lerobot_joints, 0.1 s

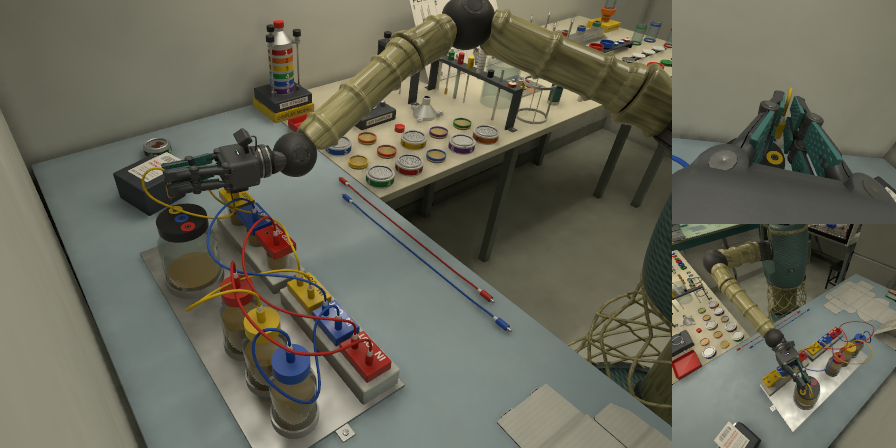R joints 112 29 48 76 -30 29 152, 1120 -160 233, 95 32 4, 32 -95 -1, 11. Torso joints 523. Camera 929 621 737, -10 -77 -63, -99 12 1
{"j1.pos": 111.9, "j2.pos": 29.5, "j3.pos": 47.6, "j4.pos": 76.3, "j5.pos": -30.1, "j6.pos": 29.4, "j7.pos": 151.7, "grip.pos": 10, "t1.pos": 522.6}

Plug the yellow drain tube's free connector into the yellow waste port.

{"j1.pos": 112.0, "j2.pos": 29.9, "j3.pos": 47.7, "j4.pos": 76.5, "j5.pos": -30.3, "j6.pos": 29.3, "j7.pos": 151.7, "grip.pos": 0, "t1.pos": 522.7}
